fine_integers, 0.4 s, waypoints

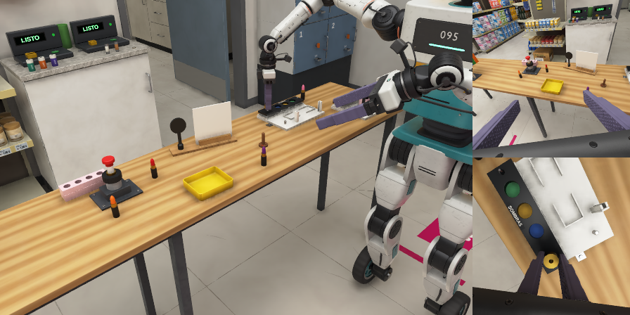R 216 -649 860, 0 0 -100, 61 79 0, 29. L 574 -57 1130, 32 -80 -50, -93 -37 0, 128. Base. Camera 1302 479 1531, -54 -67 -51, -77 64 -4
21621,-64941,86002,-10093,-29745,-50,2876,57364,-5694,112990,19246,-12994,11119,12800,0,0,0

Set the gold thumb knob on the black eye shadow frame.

21654,-64957,85600,-11515,-29233,-31,1854,57363,-5674,112994,19245,-12992,11121,12800,-17,-1,0
